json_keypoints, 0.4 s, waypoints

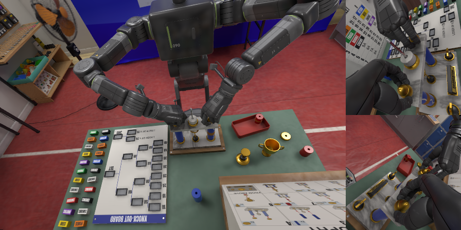R 447 -70 1066, 0 0 -100, -26 97 0, 20, tips 17 29 124, 24 63 126, 7 65 125, -10 42 57, -22 42 51. L 446 81 1066, 0 0 -100, -57 82 0, 21, tips 15 -28 124, 24 -64 126, 6 -64 125, -10 -42 56, -22 -42 51. Base. Camera 828 28 1641, -59 -15 -80, -1 98 -18
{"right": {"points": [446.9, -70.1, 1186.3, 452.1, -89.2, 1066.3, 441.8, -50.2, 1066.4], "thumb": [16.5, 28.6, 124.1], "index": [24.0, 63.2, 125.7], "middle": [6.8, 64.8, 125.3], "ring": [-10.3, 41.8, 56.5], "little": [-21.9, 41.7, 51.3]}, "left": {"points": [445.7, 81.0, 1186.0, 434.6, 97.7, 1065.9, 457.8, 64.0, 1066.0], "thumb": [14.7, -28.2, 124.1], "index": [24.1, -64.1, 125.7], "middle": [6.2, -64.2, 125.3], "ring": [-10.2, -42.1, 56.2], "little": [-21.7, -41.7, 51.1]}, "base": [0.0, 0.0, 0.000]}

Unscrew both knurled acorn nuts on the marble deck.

{"right": {"points": [448.9, -69.7, 1187.2, 457.7, -77.9, 1067.1, 439.0, -60.2, 1067.3], "thumb": [14.8, 47.3, 118.2], "index": [21.8, 53.3, 122.6], "middle": [6.3, 56.1, 122.0], "ring": [-10.6, 41.8, 56.6], "little": [-21.7, 41.6, 50.5]}, "left": {"points": [446.5, 81.6, 1185.8, 434.0, 86.5, 1065.9, 457.6, 76.4, 1065.8], "thumb": [17.4, -45.4, 119.1], "index": [21.9, -53.0, 122.5], "middle": [6.2, -55.5, 121.3], "ring": [-10.1, -43.4, 55.6], "little": [-21.1, -40.8, 51.7]}, "base": [0.1, -0.1, 0.000]}
